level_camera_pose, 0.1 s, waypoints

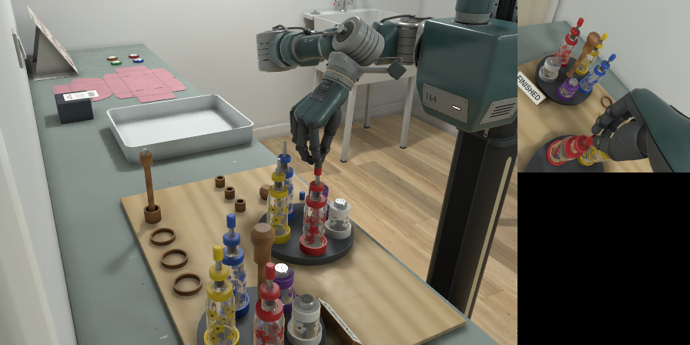R 111 384 787, 0 100 0, -76 0 -65, 0, tips 15 40 125, 24 54 126, 6 53 126, -10 40 66, -21 39 60. Base. Camera 621, 0 47 88, 100 0 0
R528596447500600500424500435000t500500500i500500500m500500500r500500500l500500500 B500500500

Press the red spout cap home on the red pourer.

R528600447t501509497i498494498m500495498r500500497l500500498
